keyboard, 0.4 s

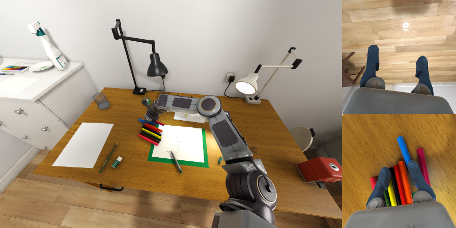R -158 571 447, -53 84 14, 45 14 88, 34. L -251 392 -139, 0 100 6, 90 3 -44, 72. Base. Head -60 49. Camera 1367, 0 75 66, 100 0 0

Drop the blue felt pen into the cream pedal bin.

R> a29 f9 w24 i4 l2 x6
